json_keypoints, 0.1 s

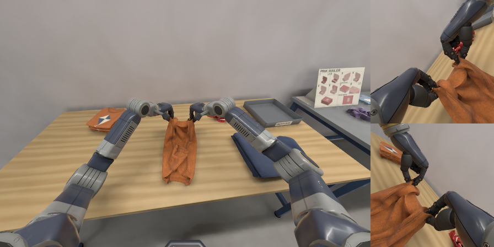R 667 -45 955, 24 17 -95, 78 55 30, 0, tips 15 36 125, 24 50 126, 7 52 125, -10 43 56, -22 42 51. L 670 89 955, 25 -14 -96, -84 46 -29, 0, tips 17 -39 124, 25 -55 125, 6 -47 124, -10 -43 56, -22 -42 51. Base. Head 0 40. Camera 120 0 1387, 76 0 -65, 0 -100 0
{"right": {"points": [637.5, -65.1, 1069.9, 659.0, -50.4, 952.4, 674.7, -39.4, 958.3], "thumb": [15.5, 36.3, 125.5], "index": [24.1, 50.1, 125.7], "middle": [6.7, 51.6, 125.5], "ring": [-9.9, 43.3, 55.9], "little": [-21.7, 41.5, 50.7]}, "left": {"points": [639.9, 105.4, 1069.8, 661.9, 93.7, 951.9, 678.7, 84.6, 957.7], "thumb": [17.4, -39.5, 124.3], "index": [24.7, -54.7, 125.3], "middle": [5.6, -47.0, 123.8], "ring": [-10.3, -43.2, 55.8], "little": [-22.0, -41.7, 50.6]}, "base": [0.0, 0.0, 0.000], "head": [-0.001, 0.701]}

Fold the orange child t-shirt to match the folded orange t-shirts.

{"right": {"points": [613.4, -66.9, 1081.8, 638.8, -48.9, 965.5, 654.1, -38.0, 972.3], "thumb": [20.8, 81.9, 99.7], "index": [17.3, 29.1, 115.1], "middle": [3.7, 31.1, 112.4], "ring": [-10.0, 43.5, 55.8], "little": [-21.4, 41.5, 50.7]}, "left": {"points": [616.6, 109.1, 1081.9, 642.5, 95.4, 965.1, 659.2, 86.4, 971.5], "thumb": [20.9, -77.7, 101.9], "index": [19.0, -34.5, 115.1], "middle": [3.9, -31.8, 113.2], "ring": [-10.6, -42.7, 55.5], "little": [-21.6, -41.7, 50.5]}, "base": [-0.1, 0.1, 0.000]}
